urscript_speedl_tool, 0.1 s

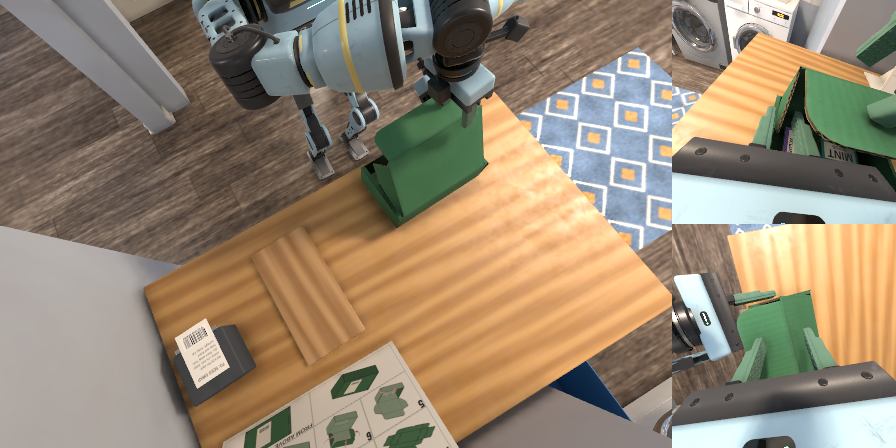R 186 510 354, 28 96 2, 50 -13 -85, 53. L 231 596 388, 49 45 -75, -83 -3 -56, 24. Base. Camera 1581, -8 96 26, 100 8 0

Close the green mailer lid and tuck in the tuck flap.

speedl(in_tool([0.000, 0.000, 0.000, 0.00, 0.00, 0.00]), a=5) # right
rq_move(132) # right
speedl(in_tool([-0.003, 0.004, -0.174, 0.00, 0.00, 0.00]), a=5) # left
rq_move(199) # left
set_base([0.000, 0.000, 0.00])
